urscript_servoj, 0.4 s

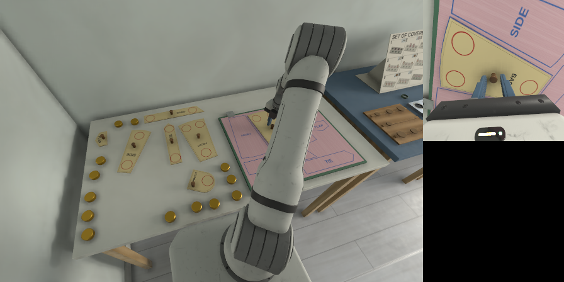R joints 35 45 96 0 40 28, 528 -330 37, 0 0 -100, -89 -45 0, 30. Torso joints 493. Base. Camera -3 129 718, 60 -17 -78, -28 -96 0
servoj([0.6152, 0.7778, 1.6722, 0.0007, 0.6925, 0.4903])
rq_move(185)
set_torso([0.493])
set_base([0.000, 0.000, 0.0000])

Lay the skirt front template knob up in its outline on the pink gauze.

servoj([0.5637, 0.7014, 1.7226, 0.0005, 0.7176, 0.5905])
rq_move(162)
set_base([0.000, 0.000, -0.0001])
